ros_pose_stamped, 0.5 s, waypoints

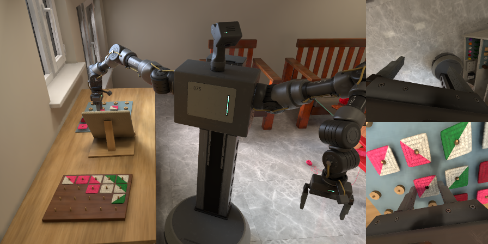R -128 -817 44, 0 0 -100, 90 43 0, 55. L 446 481 230, 0 0 -100, 0 -100 0, 110. Base. Camera 1224 287 947, -80 -31 -51, -36 93 1
right_pose: {position: {x: -0.1284, y: -0.8167, z: 0.0441}, orientation: {x: 0.536, y: 0.844, z: -0.001, w: 0.001}}
right_gripper: {position: 0.0553}
left_pose: {position: {x: 0.4461, y: 0.4809, z: 0.2297}, orientation: {x: -1.000, y: 0.000, z: 0.000, w: 0.000}}
left_gripper: {position: 0.1100}
base: {forward: 0.0000, left: 0.0000, turn_left: 0.000}

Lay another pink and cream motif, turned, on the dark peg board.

right_pose: {position: {x: -0.0498, y: -0.8043, z: 0.0792}, orientation: {x: 0.698, y: 0.716, z: 0.002, w: -0.001}}
right_gripper: {position: 0.0398}
left_pose: {position: {x: 0.4462, y: 0.4813, z: 0.2294}, orientation: {x: -1.000, y: 0.000, z: 0.000, w: 0.000}}
